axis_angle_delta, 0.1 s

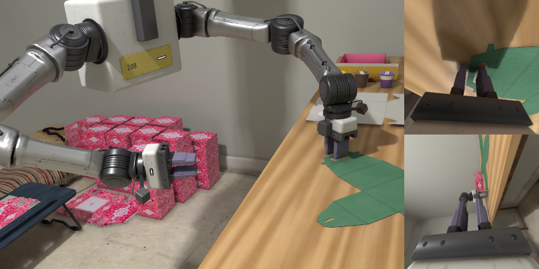R 492 -245 869, 80 60 0, 0 0 -100, 20. L 661 126 792, 0 0 -100, 91 -41 0, 23. Base. Camera 1110 -820 1282, -65 66 -38, 73 67 -10

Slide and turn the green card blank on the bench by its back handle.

right position: 0.0 0.0 0.0
left position: 0.0 0.0 -0.2; rotation: -0.89 -0.38 -0.26 0.1; gripper: 2.0
base: 0.0 0.0 0.0
